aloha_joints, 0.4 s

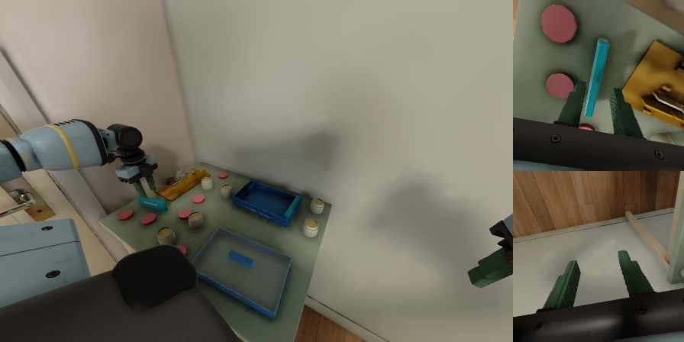R joints 125 33 -76 103 95 -102 57, 496 -128 542, 14 4 -99, -24 97 0, 50. L joints 88 108 -70 93 98 -82 -81, 288 682 408, 0 0 -100, 92 39 0, 32. Torso joints 406. Base. Head 41 32. Camera 180 59 802, 64 56 -53, 66 -75 0
[1.542, 1.890, -1.224, 1.621, 1.716, -1.438, -1.418, 0.29, 2.187, 0.573, -1.333, 1.806, 1.652, -1.772, 1.001, 0.45, 0.406, 0.000, 0.000, 0.000, 0.720, 0.560]

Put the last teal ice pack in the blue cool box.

[1.535, 1.890, -1.233, 1.630, 1.709, -1.424, -1.400, 0.29, 2.188, 0.573, -1.333, 1.805, 1.652, -1.772, 1.001, 0.45, 0.406, 0.000, 0.000, 0.000, 0.721, 0.560]
